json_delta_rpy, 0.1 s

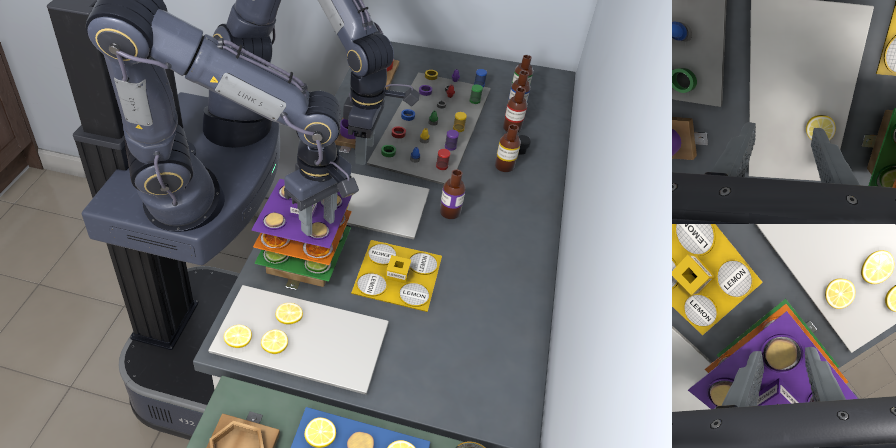R 372 -218 1011, -1 0 -100, -56 -83 1, 40. L 389 54 974, 0 0 -100, -1 -100 0, 54. Camera 642 -1069 1876, -19 69 -70, 96 28 2

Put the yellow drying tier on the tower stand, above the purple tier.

{"right": {"position": {"x": -0.1, "y": -9.3, "z": 5.3}, "rotation": {"roll": 0.0, "pitch": 0.0, "yaw": 3.8}}, "left": {"position": {"x": 11.8, "y": -19.4, "z": -2.7}}}
